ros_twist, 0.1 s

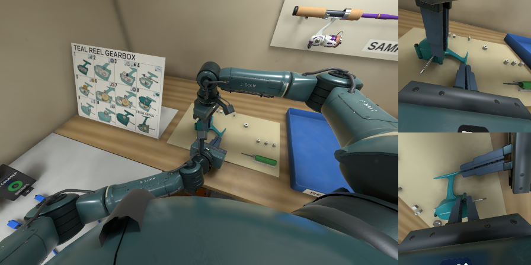R 472 -195 55, 0 0 -100, -62 79 -1, 12. L 412 -216 29, 64 -69 -34, -74 -68 0, 2. Base. Head -20 49. Camera 103 -27 478, 62 -23 -75, -35 -94 0

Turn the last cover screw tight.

right_twist: {linear: {x: 0.000, y: 0.000, z: 0.000}, angular: {x: 0.00, y: 0.00, z: 0.00}}
right_gripper: {position: 0.008}
left_twist: {linear: {x: 0.000, y: 0.000, z: 0.000}, angular: {x: 0.00, y: 0.00, z: 0.00}}
left_gripper: {position: 0.003}
cmd_vel: {linear: {x: 0.000, y: 0.000}, angular: {z: 0.00}}
head: {pan: 0.00, tilt: 0.00}
